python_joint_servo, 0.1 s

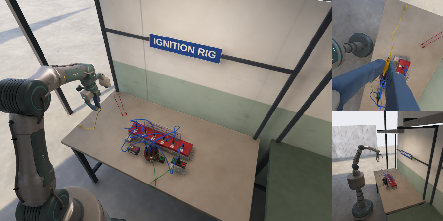R joints 0 23 95 0 62 111, 578 4 428, 0 0 -100, 94 -35 0, 9. Torso joints 330. Base. Camera -141 -449 1179, 70 5 -71, 9 -100 2
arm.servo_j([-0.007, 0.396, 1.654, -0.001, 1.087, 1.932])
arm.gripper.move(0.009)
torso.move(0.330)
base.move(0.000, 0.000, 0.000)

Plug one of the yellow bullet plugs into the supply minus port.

arm.servo_j([-0.007, 0.395, 1.651, -0.001, 1.091, 1.932])
arm.gripper.move(0.000)
